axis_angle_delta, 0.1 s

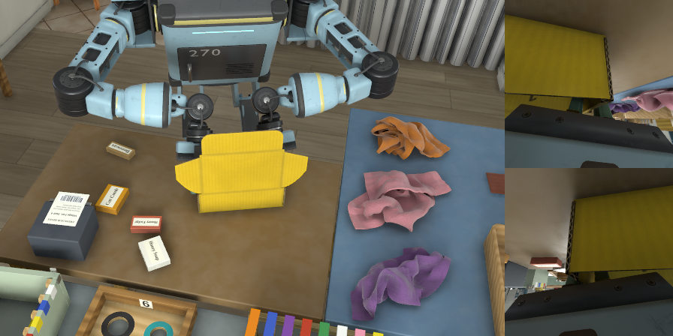R 552 -98 33, 64 -8 -77, -4 99 -14, 17. L 544 114 39, 63 13 -76, -4 99 14, 17. Camera 1501 -100 1033, -71 10 -70, 12 99 2

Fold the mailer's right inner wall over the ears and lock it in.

right position: 0.0 -0.1 -1.0; rotation: -0.88 -0.35 -0.31 0.3; gripper: 1.6
left position: 0.0 0.3 -1.2; rotation: 0.90 -0.16 0.40 0.7; gripper: 1.5
